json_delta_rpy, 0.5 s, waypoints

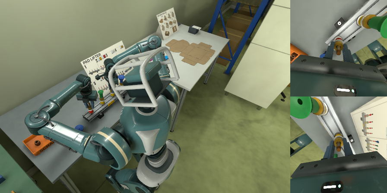R 422 -157 936, 0 0 -100, 97 -25 0, 27. L 418 42 935, 0 0 -100, -80 -60 0, 27. Base. Camera -224 419 1734, 38 -60 -71, -80 -59 7

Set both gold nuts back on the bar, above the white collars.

{"right": {"position": {"x": -0.2, "y": -1.3, "z": 0.1}, "rotation": {"roll": 0.0, "pitch": 0.0, "yaw": 0.1}, "grip": 0.38}, "left": {"position": {"x": 0.0, "y": 0.1, "z": 1.0}, "grip": 0.38}, "base": {"forward": 0.0, "left": -0.1, "turn_left": 0.0}}
